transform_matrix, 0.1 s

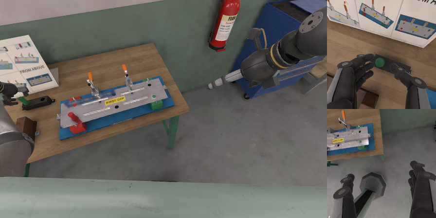R 453 -206 365, 37 23 -90, 34 -93 -10, 126, tips 0 -75 145, 23 74 147, 0 74 147, -23 74 147. L 566 781 102, 34 31 -89, 62 -78 -4, 38, tips 0 29 144, 23 -26 146, 0 -26 146, -23 -26 146. Base. Camera 124 3 704, 54 2 -84, 3 -100 0
right matrix: 0.864 0.345 0.367 0.453 0.274 -0.934 0.230 -0.206 0.422 -0.098 -0.901 0.365; gripper: 0.126; thumb: 0.000 -0.075 0.145; index: 0.023 0.074 0.147; middle: 0.000 0.074 0.147; ring: -0.023 0.074 0.147
left matrix: 0.709 0.620 0.336 0.566 0.537 -0.783 0.313 0.781 0.457 -0.042 -0.889 0.102; gripper: 0.038; thumb: 0.000 0.029 0.144; index: 0.023 -0.026 0.146; middle: 0.000 -0.026 0.146; ring: -0.023 -0.026 0.146
base: 0.000 0.000 0.000

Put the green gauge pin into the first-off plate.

right matrix: 0.864 0.345 0.368 0.453 0.274 -0.934 0.231 -0.206 0.423 -0.099 -0.901 0.365
left matrix: 0.709 0.621 0.335 0.571 0.541 -0.783 0.307 0.786 0.453 -0.036 -0.891 0.080; gripper: 0.018; thumb: 0.000 0.018 0.144; index: 0.023 -0.015 0.146; middle: 0.000 -0.015 0.146; ring: -0.023 -0.015 0.146
